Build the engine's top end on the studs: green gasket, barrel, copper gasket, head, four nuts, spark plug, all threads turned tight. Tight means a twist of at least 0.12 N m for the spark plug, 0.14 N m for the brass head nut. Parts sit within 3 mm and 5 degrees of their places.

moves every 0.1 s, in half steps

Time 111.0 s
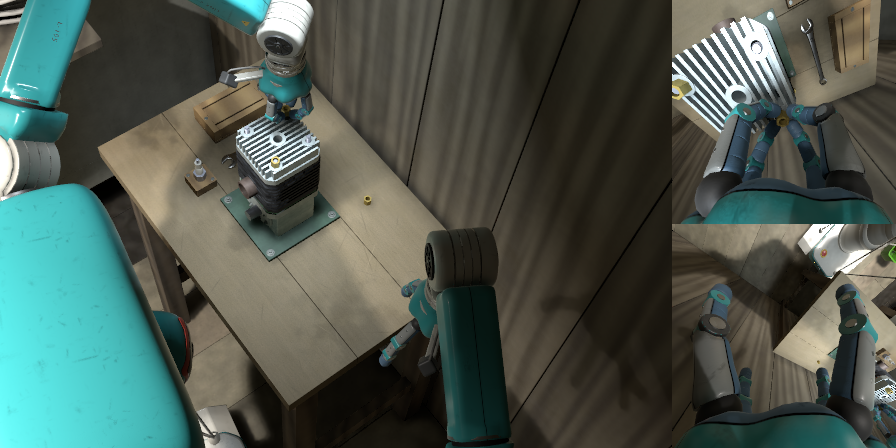C560 R541765367500600500455500590126t500427623i572500623m500572623r428500623e541739301 L490786475498600509415493552015t500514622i515500622m500485623r486500623e426700478

Lt500502500i501500500m500499500r498500500
Lt500502500m500499500r498500500
L499496498497500499500t500502501i501500501m500499500
L499496498492500496500t500501501m500500501
L498496501489500497500t500497501i497500501m500504501r504500501
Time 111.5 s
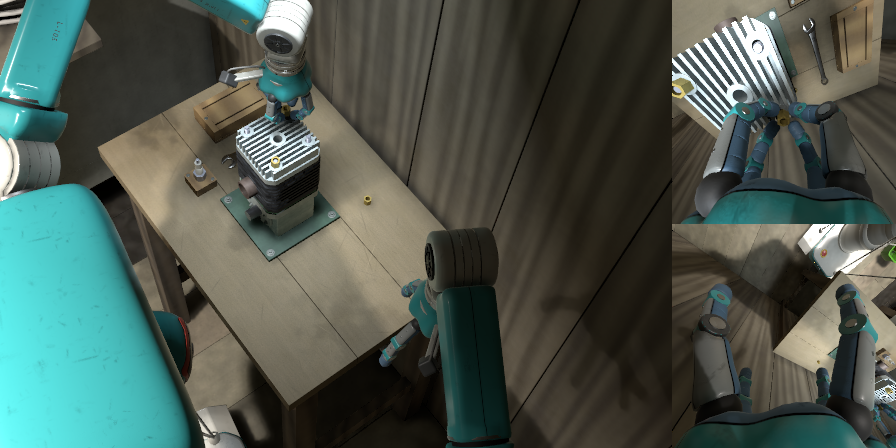C560 R541765367500600500455500590126t500427623i572500623m500572623r428500623e541739301 L490785475499600507415496552019t500516623i516500623m500484623r484500623e425700479

L498496501487500498500t500495500i496500500m500505500
L497498499491530499500t500495500i495500500r505500500
L497498499496580499500t500497499i495500498m500506498r505500498
L497498499500610500500t500494496i490500495m500511494r510500494e490534526
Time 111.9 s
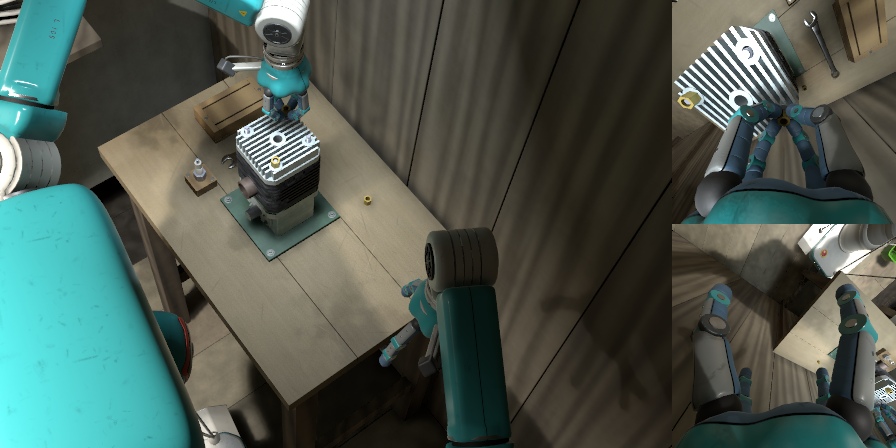C560 R541765367500600500455500590126t500427623i572500623m500572623r428500623e541739301 L490785475500600500432500573012t500513624i512500623m500487624r488500624e423704482

L497498499502618499500t500490493i486500491m500517490r514500491
L497496499500620500500t500490495i488500493m500516491r513500493
L497496499500620500500t500489495i486500492m500518490r515500492
L497496499502620499500t500488493i485500491m500519488r516500490
